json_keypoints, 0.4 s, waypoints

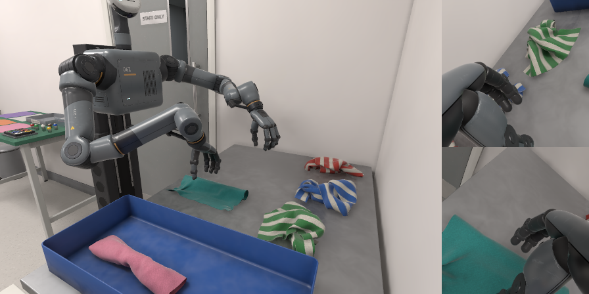R 471 -79 886, 0 -10 -100, 6 99 -10, 69, tips 17 4 124, 27 89 125, 6 90 125, -16 90 121. L 628 107 963, 1 -1 -100, -90 43 -1, 44, tips 17 -16 124, 26 -77 124, 6 -77 125, -15 -77 121. Base. Camera 920 -754 1260, -45 83 -32, 88 48 0
{"right": {"points": [471.5, -66.9, 1005.9, 468.4, -123.1, 890.8, 473.4, -34.3, 882.1], "thumb": [17.1, 3.6, 123.9], "index": [27.4, 89.3, 124.8], "middle": [5.6, 89.6, 124.5], "ring": [-16.4, 89.7, 121.2]}, "left": {"points": [626.9, 108.5, 1082.9, 599.0, 121.2, 962.4, 657.2, 93.6, 963.3], "thumb": [16.5, -16.2, 123.6], "index": [26.3, -77.0, 124.5], "middle": [5.6, -77.2, 124.9], "ring": [-15.3, -77.3, 121.2]}, "base": [0.0, 0.0, 0.000]}

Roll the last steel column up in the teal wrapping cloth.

{"right": {"points": [491.4, -39.5, 980.4, 492.7, -99.3, 867.4, 492.1, -11.6, 855.6], "thumb": [17.3, 3.6, 123.9], "index": [27.3, 89.4, 124.7], "middle": [5.6, 89.8, 124.5], "ring": [-16.3, 89.9, 121.2]}, "left": {"points": [632.4, 140.2, 1088.9, 603.7, 151.8, 968.6, 662.6, 127.8, 969.1], "thumb": [16.7, -16.5, 123.6], "index": [26.2, -77.0, 124.5], "ring": [-15.2, -77.3, 121.3]}}
